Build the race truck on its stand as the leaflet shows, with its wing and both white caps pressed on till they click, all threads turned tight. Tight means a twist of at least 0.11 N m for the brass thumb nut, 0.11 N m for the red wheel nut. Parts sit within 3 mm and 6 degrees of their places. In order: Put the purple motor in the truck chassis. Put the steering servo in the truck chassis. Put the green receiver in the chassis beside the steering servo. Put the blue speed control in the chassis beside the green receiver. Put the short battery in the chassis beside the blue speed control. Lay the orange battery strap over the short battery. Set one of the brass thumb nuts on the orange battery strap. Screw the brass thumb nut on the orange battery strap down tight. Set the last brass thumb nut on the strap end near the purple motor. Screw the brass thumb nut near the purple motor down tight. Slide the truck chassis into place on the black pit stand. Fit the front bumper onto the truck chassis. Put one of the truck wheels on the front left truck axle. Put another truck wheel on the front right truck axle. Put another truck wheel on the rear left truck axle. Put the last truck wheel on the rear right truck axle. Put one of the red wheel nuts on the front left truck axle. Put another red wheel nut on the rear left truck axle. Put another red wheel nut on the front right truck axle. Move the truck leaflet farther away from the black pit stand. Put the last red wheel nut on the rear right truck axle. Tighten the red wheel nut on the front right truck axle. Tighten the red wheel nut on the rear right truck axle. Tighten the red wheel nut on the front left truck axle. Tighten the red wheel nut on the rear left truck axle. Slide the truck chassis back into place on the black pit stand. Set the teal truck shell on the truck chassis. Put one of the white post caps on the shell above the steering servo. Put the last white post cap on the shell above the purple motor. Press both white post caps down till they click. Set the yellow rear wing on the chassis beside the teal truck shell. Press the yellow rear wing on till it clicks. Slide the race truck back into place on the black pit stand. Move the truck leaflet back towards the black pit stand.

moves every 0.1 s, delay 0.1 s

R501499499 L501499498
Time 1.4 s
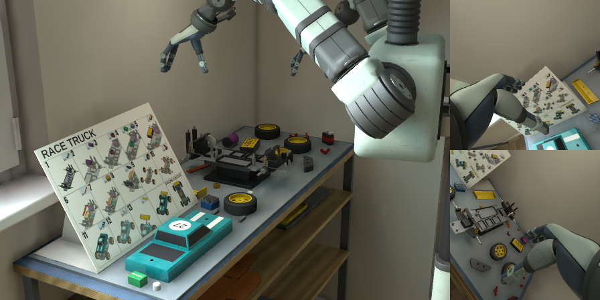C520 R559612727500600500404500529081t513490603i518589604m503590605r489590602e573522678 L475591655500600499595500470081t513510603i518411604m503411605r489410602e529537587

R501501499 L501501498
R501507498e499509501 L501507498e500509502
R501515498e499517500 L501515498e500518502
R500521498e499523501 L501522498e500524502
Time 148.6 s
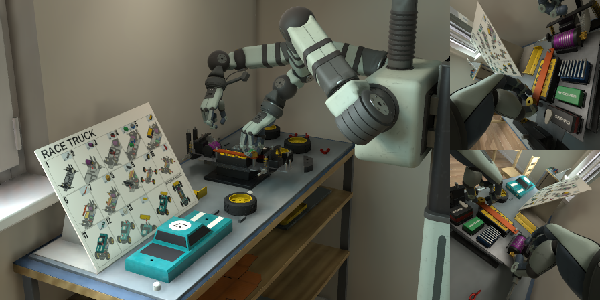C520 R493653728522598496449507414015t514520591i514559591m505537562r492534555e564599743 L518661697501600498587500550017t512476604i520445605m505448605r491466556e545567667

Li500503500m500505500
Li500503501m500499500
Li500503500
Li500505500
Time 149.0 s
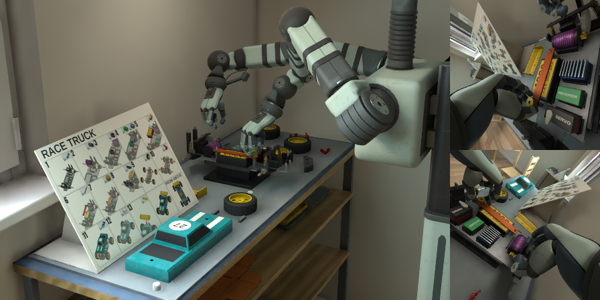C520 R493653728522598496449507414015t514520591i514559591m505537562r492534555e564599743 L518661697500600498587500550016t512478604i520449606m505450606r491466556e545567667

Li500505500
Lt500499500i500502500m500501500
Lt501493499i499502499m500504499r500500499
Lt501490498i499503498m500505498r500500497
Lt501493498m500503498
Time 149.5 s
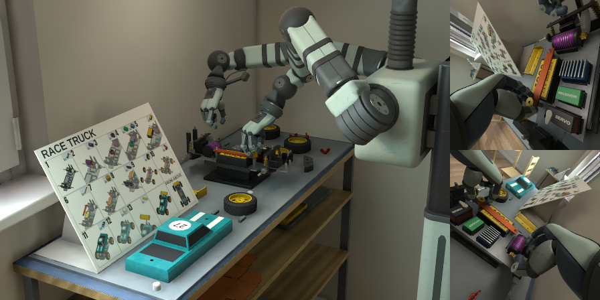C520 R493653728522598496449507414015t514520591i514559591m505537562r492534555e564599743 L518661697501600498587500550013t513477604i520452605m505450605r491466555e545567667

L500500498500509500500t501492498m500504498r500500498
L500499499500521500500t501491498i499504498r500500498
L500499499500534500500r500500498
L500499499500544500500t500490498i499505499m499505499r500500498
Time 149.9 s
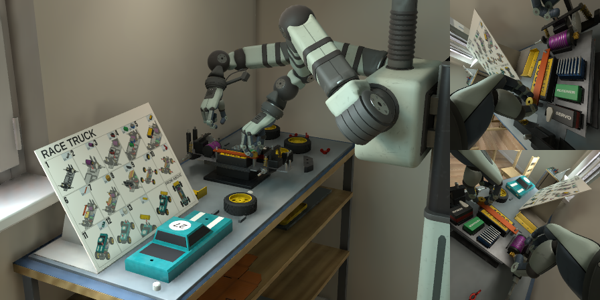C520 R493653729522598496449507414015t514520591i514559591m505537562r492534555e564599743 L518661697500600498595500532012t513476604i520452605m506450605r491466552e544564663

L501499498500550500500m499505498r500500498e482487466
L501500498500551500500t499489497r500499498
L501500498500550500500t499487496i499507497m500505497r500499498
L501500498500548500500t499486496m500506498r500499498
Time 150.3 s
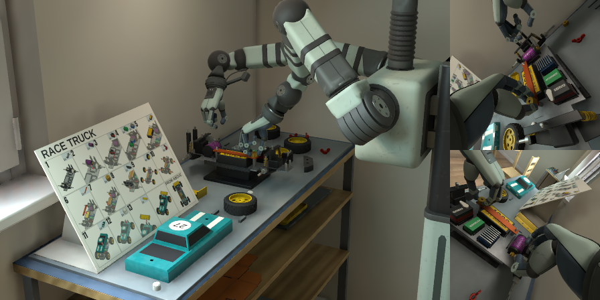C520 R493653729522598496449507414015t514520591i514559591m505537562r492534555e564599743 L518661697500600498596500472011t514475604i520452605m505451605r491466550e539559652

L500500498500549500500m500506497r500499498e467505445
L500500498500548499500m500507497e476505450
L500500498500549500500t498487496r500499499
L500500498500551500500
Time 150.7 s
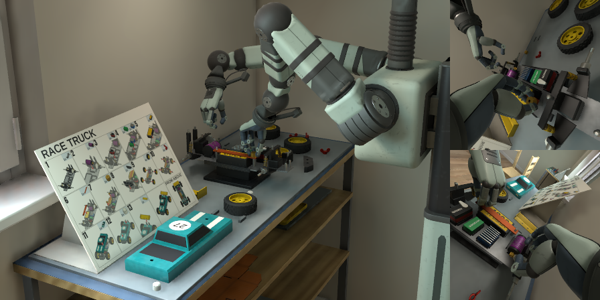C520 R493653728522598496449507414015t514520591i514559591m505537562r492534555e564599743 L519662697499600498549499413010t514474604i521452605m505451605r491464547e525561627

L500500498500551500500
L500500498500551500500
L500500498500552500500
L499500498499552500500
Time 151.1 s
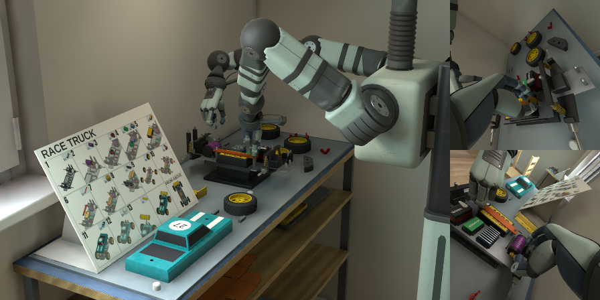C520 R493653728522598496449507414015t514520591i514559591m505537562r492534555e564599743 L519662697498600500488499401010t513474604i521452605m505450605r491464547e520567619

L499500498499551500500
L499500498499551500500
L499500498499551500500
L499500498499552500500
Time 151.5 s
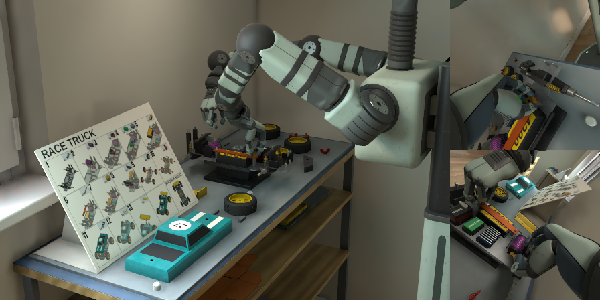C520 R493653728522598496449507414015t514520591i514559591m505537562r492534555e564599743 L519662697499600501419499442010t513474604i521452605m505450605r491464547e519571632

L499500498499551500500
L499500498499551500500
L499500499499551500500
L499500499499551500500
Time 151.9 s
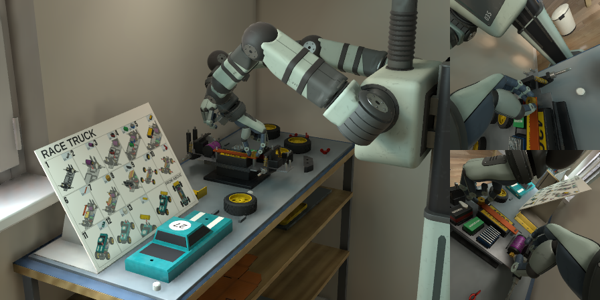C520 R493653728522598496449507414015t514520591i514559591m505537562r492534555e564599743 L519662697500600502401500510010t512473604i521452605m505449605r491464547e525573651

L499500499499547501500
L499499499499539501500
L499499499499526501500
L499499499499512500500t501490497i498506498
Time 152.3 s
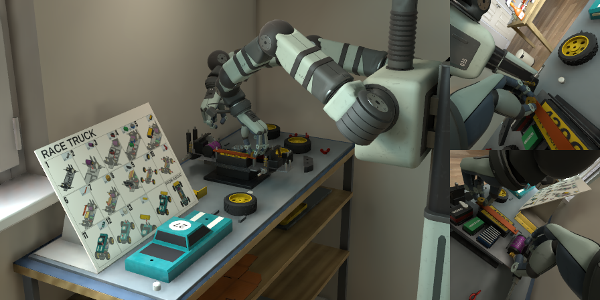C520 R493653728522598496449507414015t514520591i514559591m505537562r492534555e564599743 L519662697501600501425500566010t511474604i521452605m505449605r491464547e535574665

Lt501492497i498505498m500508496
L500500499500500501500t501490497i498506498
Lt501488496i498507497m499509496
hold
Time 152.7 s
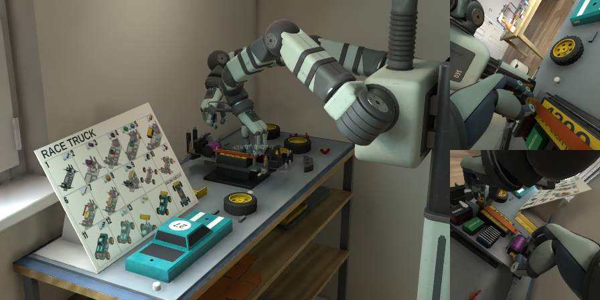C520 R493653728522598496449507414015t514520591i514559591m505537562r492534555e564599743 L519662696501600501429500571011t512474604i520452605m506449605r491464547e536574666

hold
L500499500t501494498i499504499m500505498
L500499501500497500500t501500500i501500500m501500500
L500500501500487500500t500501500i500499500
L500500500500475500500t500501500m500499500
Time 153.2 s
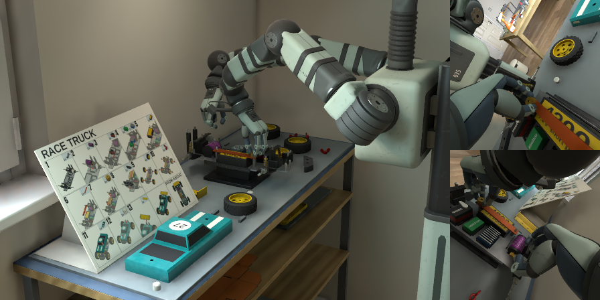C520 R493653728522598496449507414015t514520591i514559591m505537562r492534555e564599743 L519662697501600501427500569013t512475604i521450605m505448606r491464547e534575664

L500500499500462500500t500501500i499500500
L501500500500453500500t500502500i500500499m500500499
L501500500500449500500t500504500i500497499m500497499
L502500500500448500500t500503500i500496499e474498452
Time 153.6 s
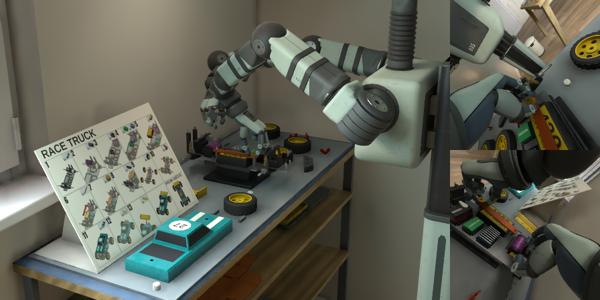C520 R493653728522598496449507414015t514520591i514559591m505537562r492534555e564599743 L518662697500600501402500520016t511476604i520449605m505446605r491464547e524573650

L502499500500448500500t500501500i499497500m500497500
L501499500500449500500m500499500
L501499500500449500500i500497500m500499500r500501504
L502499500501450500500t501500500i500498500
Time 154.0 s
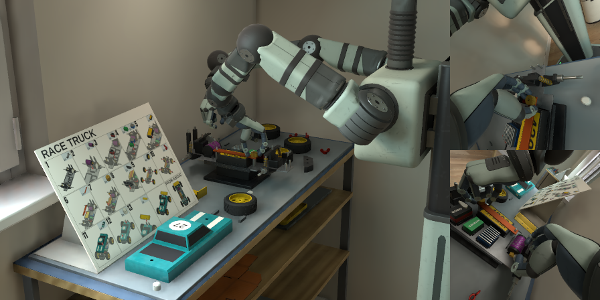C520 R493653728522598496449507414015t514520591i514559591m505537562r492534555e564599743 L519662697500600500410500456021t511478604i520445605m505443605r491464547e518572634

L502499500501449501500r500501504
L501499500500450501500t501501501i500499501r500501504
L501499501500458500500r500501504e503496485
L500499501501467500500
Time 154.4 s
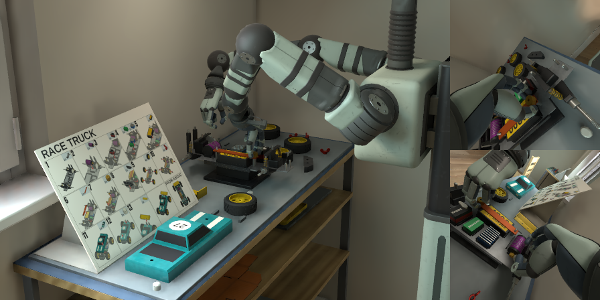C520 R493653728522598496449507414015t514520591i514559591m505537562r492534555e564599743 L519662696499600499461499408023t512478604i520443605m505443605r491465552e518569621

L500499501501481500500
Lr500500501
hold
hold
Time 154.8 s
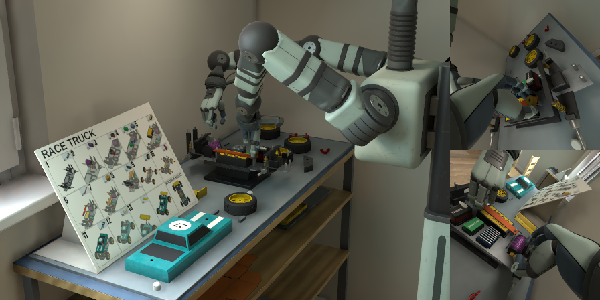C520 R493653728522598496449507414015t514520591i514559591m505537562r492534555e564599743 L519662697499600500492500400024t512479605i520442606m505443605r491466555e519568618

hold
hold
L502500500
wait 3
Lt500495500i500504500m500503500
Lt500494500i500506500m500504500
Lt500494500i500506500m500504501
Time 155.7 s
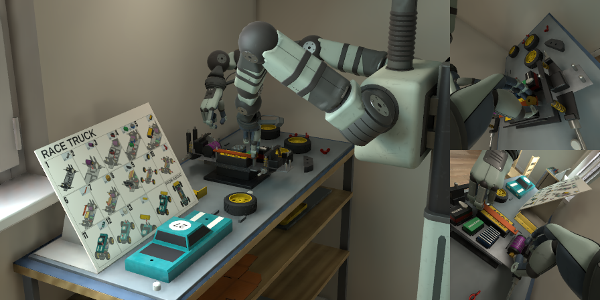C520 R493653728522598496449507414015t514520591i514559591m505537562r492534555e564599743 L519662697499600500491500400018t512476605i520446606m505445605r491466555e519568618

Lt500498500i500506500m500505501
Li500506500m500505500
Lt500500499i500501499m500506499
Lm500506499
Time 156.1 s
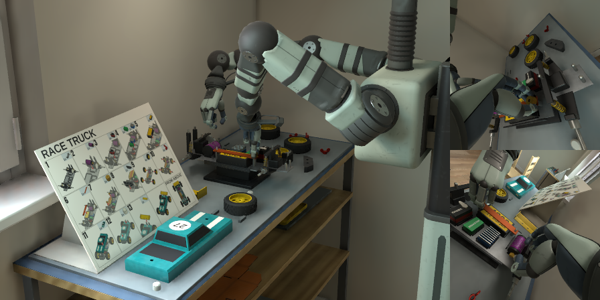C520 R493653728522598496449507414015t514520591i514559591m505537562r492534555e564599743 L519662697499600500491500400014t512476605i521449606m505450606r491466555e519568618

Lt501491498i499506499m500503499
Lt501485496i499509498m500504497r500500498
Lt501485496
L502499500499506500500i498508497m499505497r500500498
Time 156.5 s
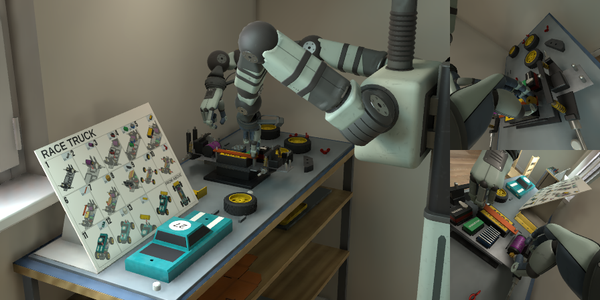C520 R493653728522598496449507414015t514520591i514559591m505537562r492534555e564599743 L519662697499600500491500400011t512474605i521450606m506451605r491466554e519568618

L501499500499518500500t502487496r500500498
L501499500500531501500r500500498
L501499499500542501500
L501499499500548500500t501486496i498509497r500500498
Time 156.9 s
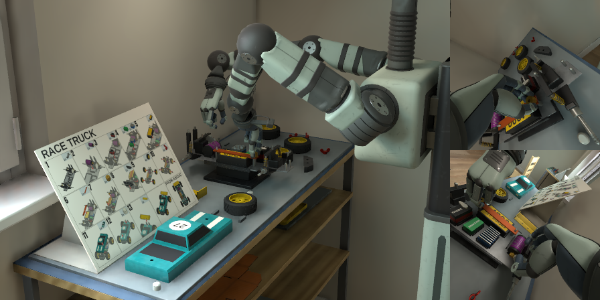C520 R493653728522598496449507414015t514520591i514559591m505537562r492534555e564599743 L519662697498600500454499411010t513474604i520450606m504451605r491466552e518569621

L501500500500550500500r500500498
L501499499500550500500t500485496i498510497m500506498r500499498
L501499499500550500500t500484494i498511496r500499498
L501500499500551500500t500484494m500507497r500499498
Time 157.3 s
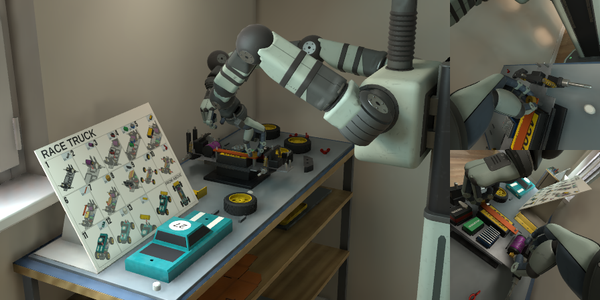C520 R493653728522598496449507414015t514520591i514559591m505537562r492534555e564599743 L519662697499600501407500464010t513473605i521450606m504451605r491465549e519572636

L501500499500551500500r500499498
L501499499499550500500i497511496
L501499499499550500500
L500499499500546500500
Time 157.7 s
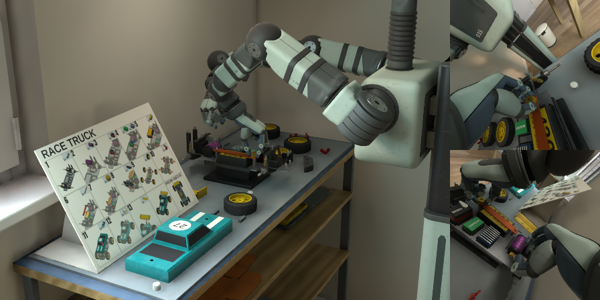C520 R493653728522598496449507414015t514520591i514559591m505537562r492534555e564599743 L519662697501600501406501534010t513473604i521450606m504451605r491464547e527574656

L500499499500538500500
L500499499500525501500
L500499499500512501500
hold
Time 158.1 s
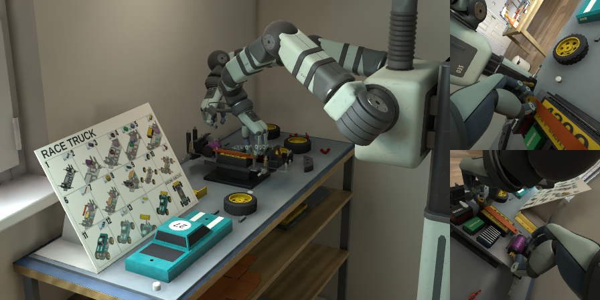C520 R493653728522598496449507414015t514520591i514559591m505537562r492534555e564599743 L519662697501600500427500568010t513473604i521450606m504451605r491464547e535575665

hold
Lt499488496i498509497m500506497
Lt500496499i499503499m500502499
Lt500501500i500499500m500499500
hold
Lt500501500m500499500
Lt500501500i500500499
Lt500503500i500498500m500497500
Lt500506500i500492499m500493499r500501502
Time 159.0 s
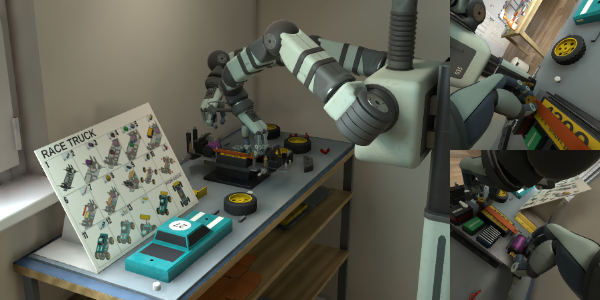C520 R493653728522598496449507414015t514520591i514559591m505537562r492534555e564599743 L519662697501600500427500568014t513475604i521447606m504448606r491464547e535575665

Lt500504500i499494499m501493499r500502505
Li499497500m501496500r500502505
Li499500500m501499500r500501505
Li500501500r500500504
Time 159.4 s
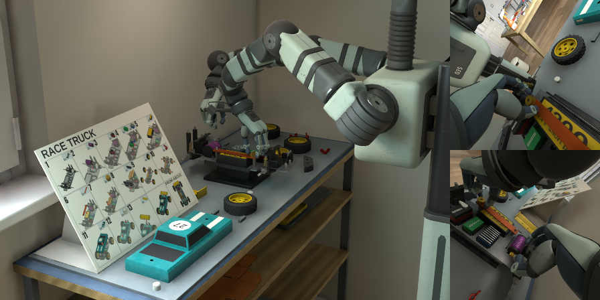C520 R493653728522598496449507414015t514520591i514559591m505537562r492534555e564599743 L519662697501600500427500568025t513479604i520441606m505442605r491466552e535575665

L501499498501499499500m500501500
L501500498501491499500
L501500499500482500500
L500500499500472500500
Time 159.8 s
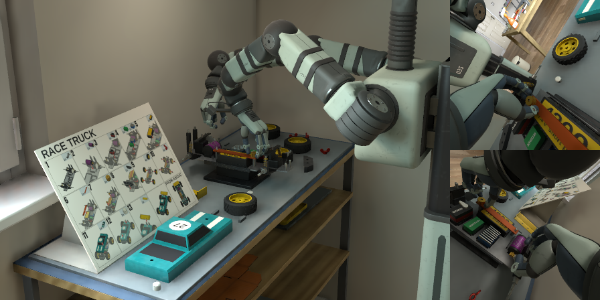C520 R493653728522598496449507414015t514520591i514559591m505537562r492534555e564599743 L519662697501600501421500562024t513479604i520442605m505443605r491466555e532575662

L501500499500466500500
L501499498500462500500
L501499499500463500500
L501499499500468500500e482500469
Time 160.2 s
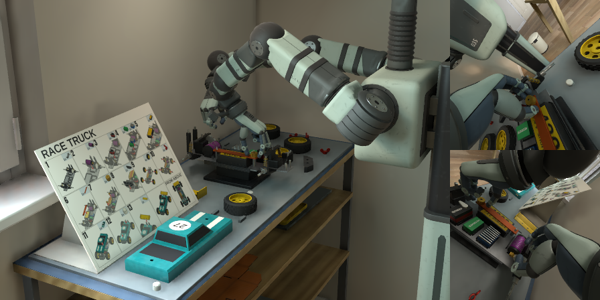C520 R493653728522598496449507414015t514520591i514559591m505537562r492534555e564599743 L519662697500600501401500517024t513479604i520442605m505443605r491466555e524573649

L501500499500476500500
L501499500501486500500
hold
hold
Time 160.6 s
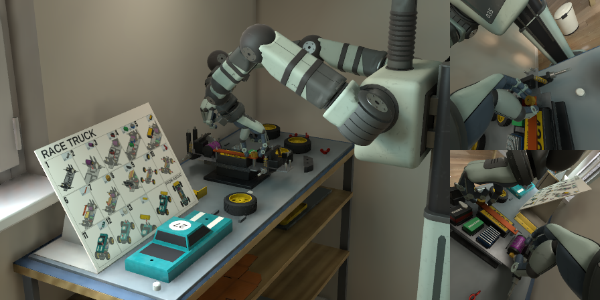C520 R493653728522598496449507414015t514520591i514559591m505537562r492534555e564599743 L519662697500600501401500487024t513479604i520442605m505443605r491466555e520573642

hold
Lt500497500i500504500m500503500
L501500499t500495500i500505500m500505500
Li500506500
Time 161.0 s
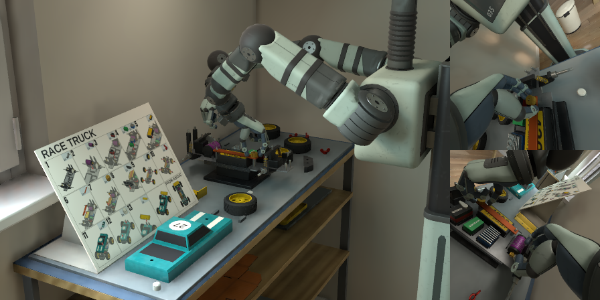C520 R493653728522598496449507414015t514520591i514559591m505537562r492534555e564599743 L519662697500600502401500488021t513478604i520444605m505444605r491466555e520573642

Lt500496500i500506500m500505500
Lt500496500i500501500m500505500
Lt499496500m501500500
Lt500496499i499505499m500502499
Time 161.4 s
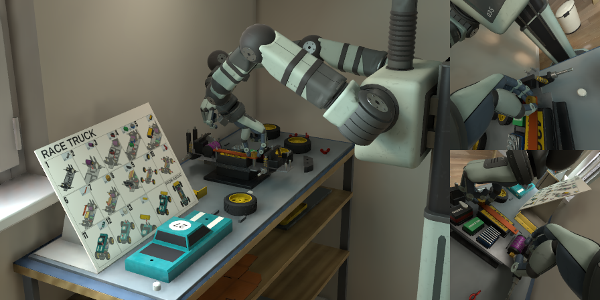C520 R493653728522598496449507414015t514520591i514559591m505537562r492534555e564599743 L519662697500600502401500488013t513473605i520447606m505448606r491466555e520573642

Lt501489496i498509497m500505497r500500498
Lt501487495i498510497m499507497
Lr500500498
Lr500500498
Lr500500498
L501499500500504501500r500500498
L501499500500510501500
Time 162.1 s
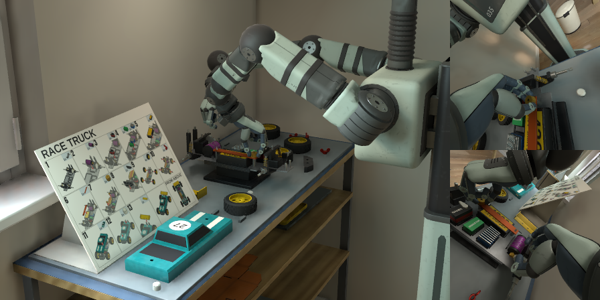C520 R493653728522598496449507414015t514520591i514559591m505537562r492534555e564599743 L519662697500600502401500488011t513472604i520449606m504449605r491466552e520573642

L501499500500517500500t502487496m500506497r500500498
L501499499500524500500i499509497r500499498
L501499499499528500500r500499498
L501499499499529500500t499486495r500499498
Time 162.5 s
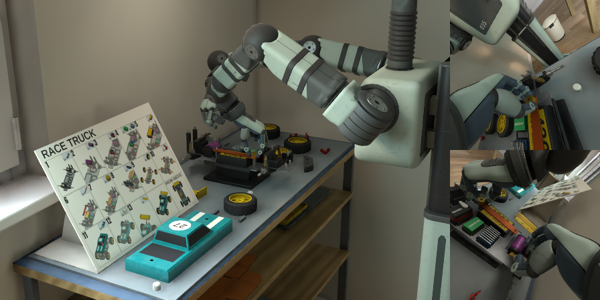C520 R493653728522598496449507414015t514520591i514559591m505537562r492534555e564599743 L519662697500600502401500516010t515472604i520449606m504449605r491465549e525574652

L501499499500529500500i498510497m501506498r500499498
L500499498500529500500t499485494m501507497
L500499498500526501500t499484494i497511496r500499499
L500499498500521501500t499483494m500508497
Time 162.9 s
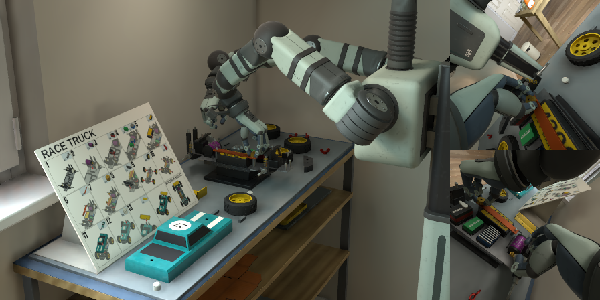C520 R493653728522598496449507414015t514520591i514559591m505537562r492534555e564599743 L519662697501600501414501550010t515472604i521449606m505449605r491464547e530574660

L500499498500515500500
hold
Lt497483493
hold
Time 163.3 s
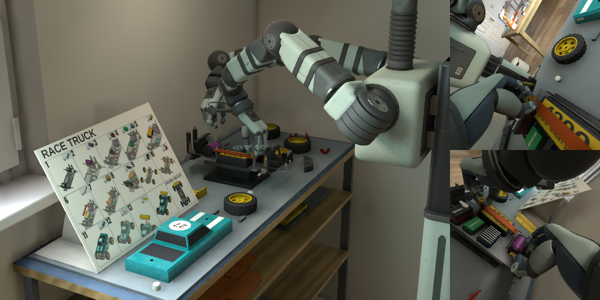C520 R493653729522598496449507414015t514520591i514559591m505537562r492534555e564599743 L519662697502600501427501568010t516472604i520448606m504450605r491464547e535575665

hold
Lt498491497i499506498m500503498
Lt500500501i500501500m500501500
Lt500501500i500499500m500499500
hold
Lt500500499i500499500m500499500
Lt500501500i500499500m500498500
Lt500505500i499495500m500494500
L500499498t498505500i500495499m501493499r500501504
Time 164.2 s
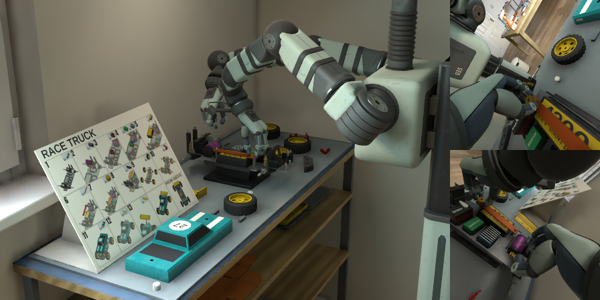C520 R493653728522598496449507414015t514520591i514559591m505537562r492534555e564599743 L519662697501600501427501568017t516475604i520445606m504446605r491464547e535575665

Li500497499m501495500r500502505
Lt498501500m501498500r500502506
Lt498500500m501500500r500501504
L501499498500500501500m500501500r500501503
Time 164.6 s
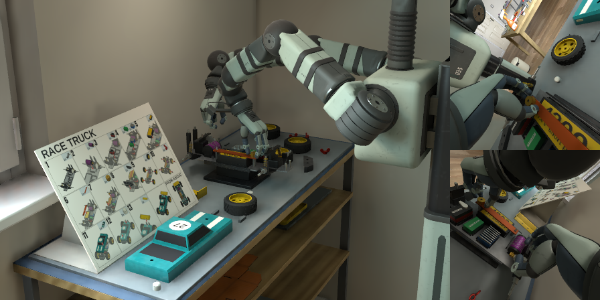C520 R493653728522598496449507414015t514520591i514559591m505537562r492534555e564599743 L518662697501600501427500568024t514479604i520443605m505442605r491466553e535574665

L501499498500495501500t499500500
L501499498500487501500r500500501
L501500499500477500500
L500500499500468500500
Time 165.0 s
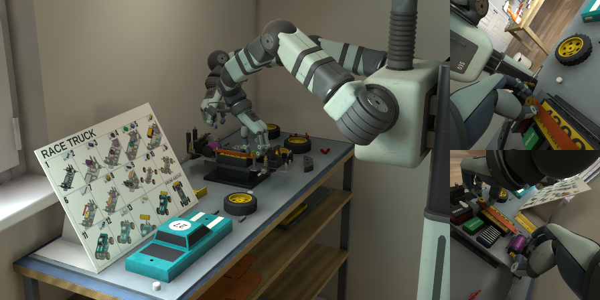C520 R493653728522598496449507414015t514520591i514559591m505537562r492534555e564599743 L519662697500600501416500554023t513479604i520443605m505443605r491466555e532574661

L500500499500463500500
L501499498500462500500
L502499499501465500500
L502499499501472500500
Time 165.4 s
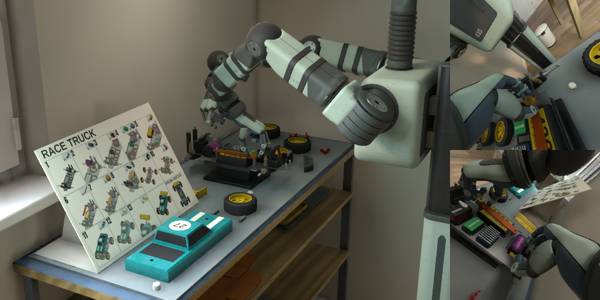C520 R493653728522598496449507414015t514520591i514559591m505537562r492534555e564599743 L518662696500600500400500505023t513479604i520443605m505443605r491466555e523573648

L501499500500481500500e489502481
L501499500500491500500
hold
hold
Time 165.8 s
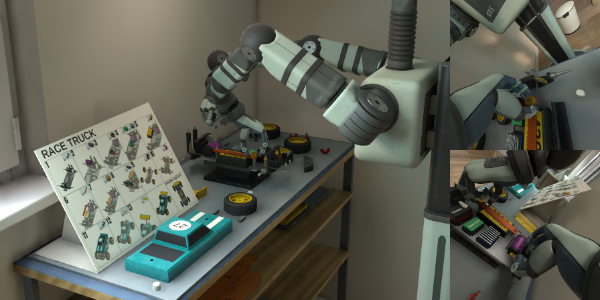C520 R493653728522598496449507414015t514520591i514559591m505537562r492534555e564599743 L519662696500600500401500487023t513479604i520443605m505443605r491466555e520573642

hold
Lt500497500i500503500m500503500
Lt500496500i500504500m500504500
Lt500496500i500504500m500504500
Lt500496500i500504500m500504500
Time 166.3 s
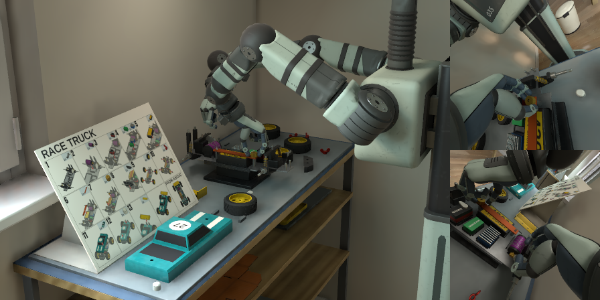C520 R493653728522598496449507414015t514520591i514559591m505537562r492534555e564599743 L519662696500600501401500488017t513475604i520446605m505446605r491466555e521573642

Lt500496500i500504500m500499500
Lt500496500i500505500
Lt500499500i500501500m500502500
Lt500493498i499503499m500506499r500500499
Lt501487495i499506497m500508497r500500497
hold
